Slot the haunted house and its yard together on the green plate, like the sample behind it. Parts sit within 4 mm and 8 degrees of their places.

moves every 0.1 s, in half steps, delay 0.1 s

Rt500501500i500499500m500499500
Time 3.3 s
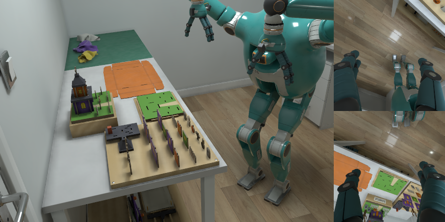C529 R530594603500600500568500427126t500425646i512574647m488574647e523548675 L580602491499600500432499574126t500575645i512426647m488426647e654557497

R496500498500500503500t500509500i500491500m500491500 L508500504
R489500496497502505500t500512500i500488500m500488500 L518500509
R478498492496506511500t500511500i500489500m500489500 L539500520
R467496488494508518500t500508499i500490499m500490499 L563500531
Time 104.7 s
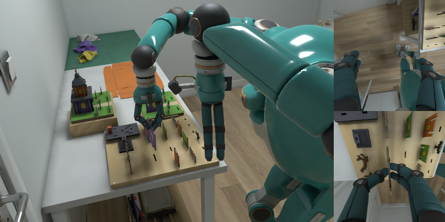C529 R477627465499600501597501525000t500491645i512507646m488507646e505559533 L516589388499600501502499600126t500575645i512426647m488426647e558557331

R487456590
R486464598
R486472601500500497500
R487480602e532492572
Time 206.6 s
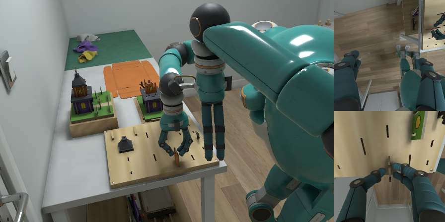C529 R497646449499600500597501525013t500484646i512514647m488515647e503590524 L516589388499600501502499600126t500575645i512426647m488426647e558557331

Rt500506500i500495500m500495500
Rt500506500i500495500m500495500
Rt500505500i500495500m500495500
Rt500501500i500499500m500499500
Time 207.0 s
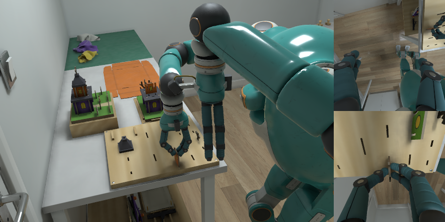C529 R497646449499600500597501525002t500490646i512510647m488510647e503590524 L516589388499600501502499600126t500575645i512426647m488426647e557557331

Rt500504497i500497498m500497498
Rt500507496i500495497m500495497
Rt500510495i500493497m500493497
Rt500509496
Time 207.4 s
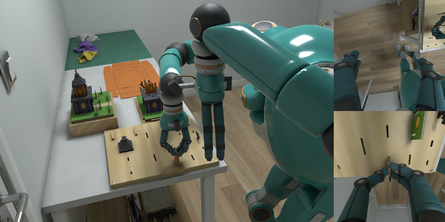C529 R497646449499600500597501525000t500492645i512508646m488509646e503590524 L516589388499600501502499600126t500575645i512426647m488426647e557557331

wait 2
R500492500
R500482500
R500470503
R498462510500496500500
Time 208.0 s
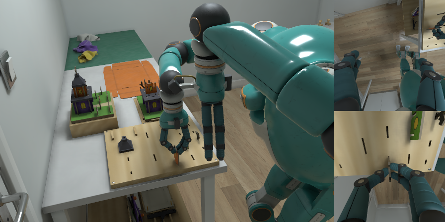C529 R497644449499600500597501525000t500492645i512508647m488509646e502589524 L516589388499600501502499600126t500575645i512426647m488426647e557557331

R493458526500486500500
R489460544500478500500
R485462561502472499500
R484464569500466497500
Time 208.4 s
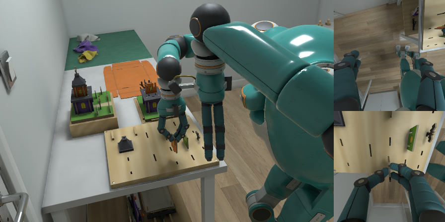C529 R495635456499600500593501536000t500492645i512508647m488509646e502584529 L516589388499600501502499600126t500575645i512426647m488426647e558557331

R483468575500464497500
R482472576502464499500
R482476576502464499500
R480478575502464499500
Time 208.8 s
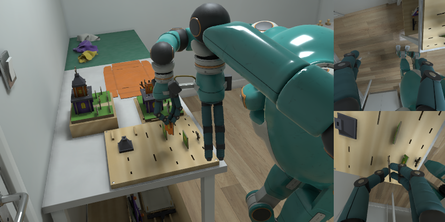C529 R492628472500600501581499559000t500492645i512508647m488509646e505580543 L516589388499600501502499600126t500575645i512426647m488426647e558557331

R480482575502464499500
R482482573500462500500
R482482576502462499500
R482484576502464499500
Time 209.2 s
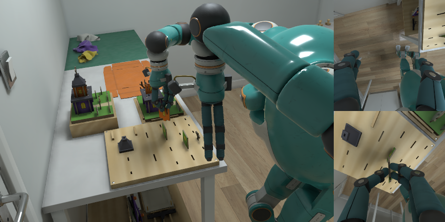C529 R488624488501600501562498579000t500492645i512508647m488509646e509578556 L516589388499600501502499600126t500575645i512426647m488426647e558557331

R482486573502464499500
R482488573502464499500
R482488576503464500500
R482490576501464502500
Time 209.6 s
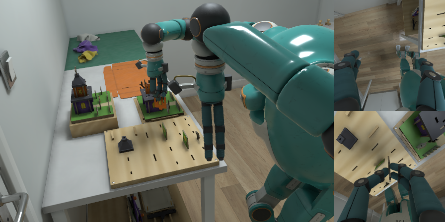C529 R484621504502600503539497592000t500492645i512508647m488509646e515576567 L516589388499600501502499600126t500575645i512426647m488426647e558557331

R482492573500464500500
R482494573502464499500
R482494573503464500500
R482496573503464500500
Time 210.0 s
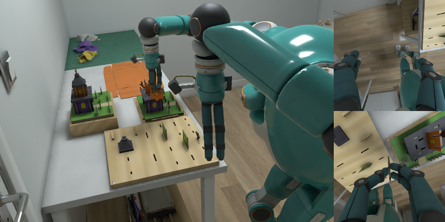C529 R479619522501600504510496599000t500492645i512508647m488509646e524575578 L516589388499600501502499600126t500575645i512426647m488426647e558557331

R484500569502466499500e532488531
R485504564500468500500
R485506555501472502500
R489512544501478502500
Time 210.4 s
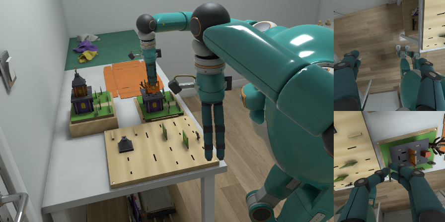C529 R476620534500600504489496599000t500492645i512508647m488509646e529573583 L516589388499600501502499600126t500575645i512426647m488426647e558557331

R492514538500482500500
R494518528502486499500
R495516517
R498512507500498500500
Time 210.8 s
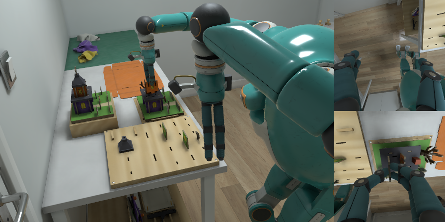C529 R475623542500600505476495597000t500492645i512508647m488509646e533574586 L516589388499600501502499600126t500575645i512426647m488426647e558557331

hold
R500502500
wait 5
R502502499
R500504500
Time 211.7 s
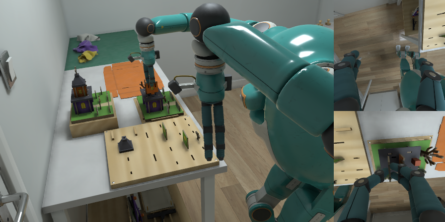C529 R474624542500600505476495597000t500492645i512508647m488509646e533574586 L516589388499600501502499600126t500575645i512426647m488426647e558557331

R500508500500498500500
R499508498
R499506498
R498504501
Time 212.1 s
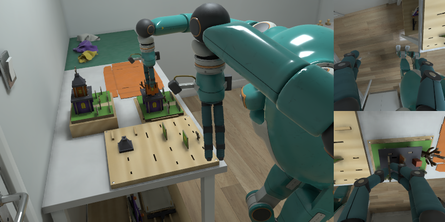C529 R474625542500600505475495597000t500492645i512508647m488509646e533575586 L516589388499600501502499600126t500575645i512426647m488426647e558557331

R500504500
R500504500
R500506500
R500508500
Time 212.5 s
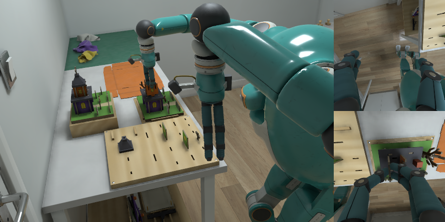C529 R474626542500600505475495597000t500492645i512508647m488509646e533575586 L516589388499600501502499600126t500575645i512426647m488426647e558557331

R500508500
hold
R500502500
hold
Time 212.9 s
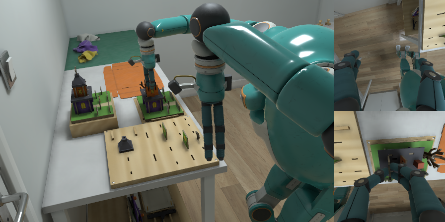C529 R474628542500600505475495597000t500492645i512508647m488509646e533576586 L516589388499600501502499600126t500575645i512426647m488426647e558557331

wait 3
R500504500
R500508500t500506498i500495498m500495498
Rt500502499i500498499m500498499
R500502500t500499500i500501500m500501500
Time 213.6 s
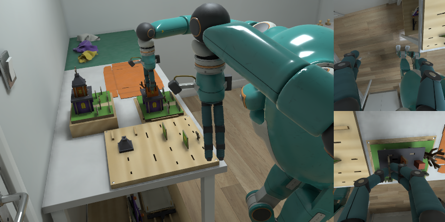C529 R474629542500600505475495597000t500492645i512508647m488509646e533576586 L516589388499600501502499600126t500575645i512426647m488426647e558557331

Rt500498500i500502500m500502500
Rt500497500i500504500m500504500
Rt500496500i500505500m500505500
Rt500495500
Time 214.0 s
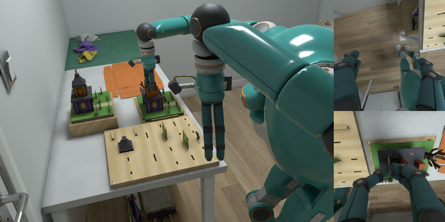C529 R474629542500600505475495597007t500488646i512512647m488512646e533576586 L516589388499600501502499600126t500575645i512426647m488426647e558557331

hold
hold
hold
hold
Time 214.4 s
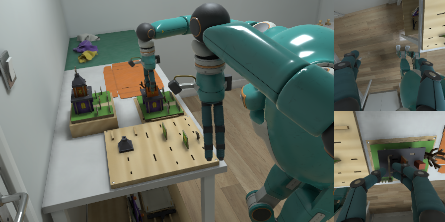C529 R474629542500600505475495597013t500485646i512514647m488515647e533576586 L516589388499600501502499600126t500575645i512426647m488426647e558557331

hold
hold
R500488500
R500476500
R502468496500504500500
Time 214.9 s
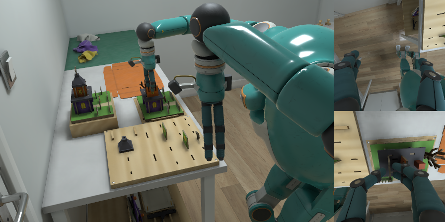C529 R474628542500600505475495597013t500485646i512515647m488515647e533576586 L516589388499600501502499600126t500575645i512426647m488426647e558557331

R502470490500508500500
R504476479500516500500
R507486471499526498500
R508492462497532500500
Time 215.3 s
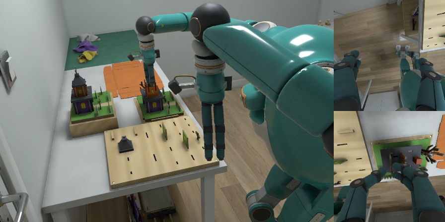C529 R475622540500600505482495598013t500485646i512515647m488515647e532574585 L516589388499600501502499600126t500575645i512426647m488426647e558557331

R509496460498534501500
R510500458500536500500
R510502458500536500500
R510504458500536500500
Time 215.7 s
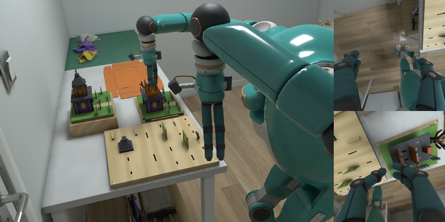C529 R477621530501600504510496599013t500485646i512515647m488515647e528575582 L516589388499600501502499600126t500575645i512426647m488426647e558557331

R512506457500536500500
R512508457497536500500
R510508458497536500500
R510508458500538500500
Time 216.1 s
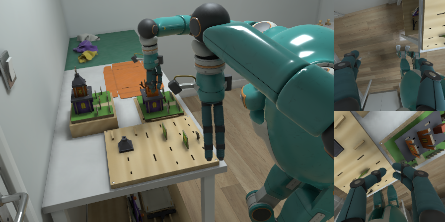C529 R479622522501600503533497594013t500485646i512515647m488515647e525575579 L516589388499600501502499600126t500575645i512426647m488426647e558557331

R509510457500538500500
R509512457498536501500
R510512458498536501500
R510512458498536501500
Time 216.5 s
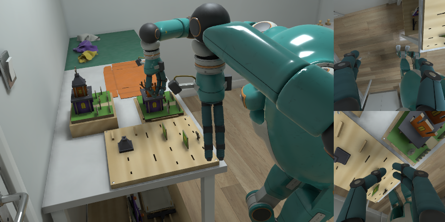C529 R481624513501600502557497582013t500485646i512515647m488515647e521577575 L516589388499600501502499600126t500575645i512426647m488426647e558557331

R510514458498536501500e482502478
R510516458500536500500
R510518458500536500500
R510520458498536501500
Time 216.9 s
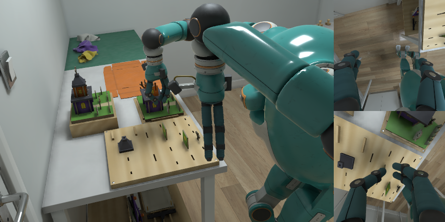C529 R484628503501600501579498561013t500485646i512515647m488515647e516579569 L516589388499600501502499600126t500575645i512426647m488426647e557557331

R510522458498536501500
R509524460498536501500
R508528462500534500500
R509532470500526500500
